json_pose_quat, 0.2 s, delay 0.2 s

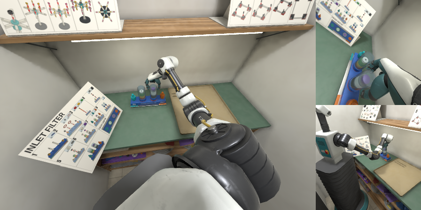R 536 -389 154, 0 0 -100, 76 65 0, 56, tips 15 11 124, 24 83 126, 6 82 125, -10 40 66, -21 39 60. Base. Head -38 50. Camera 59 -53 669, 49 -39 -78, -62 -79 1
{"arm": {"position": [0.536, -0.389, 0.154], "rotation": [0.001, 0.420, 0.908, 0.001], "gripper": 0.056, "thumb": [0.015, 0.011, 0.124], "index": [0.024, 0.083, 0.126], "middle": [0.006, 0.082, 0.125], "ring": [-0.010, 0.040, 0.066], "little": [-0.021, 0.039, 0.060]}, "base": [0.000, 0.000, 0.000], "head": [-0.664, 0.872]}

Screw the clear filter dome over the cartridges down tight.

{"arm": {"rotation": [0.000, 0.459, 0.888, 0.001], "gripper": 0.036, "thumb": [0.016, 0.026, 0.123], "index": [0.023, 0.074, 0.125], "middle": [0.006, 0.073, 0.124], "ring": [-0.010, 0.040, 0.063], "little": [-0.021, 0.039, 0.057]}}
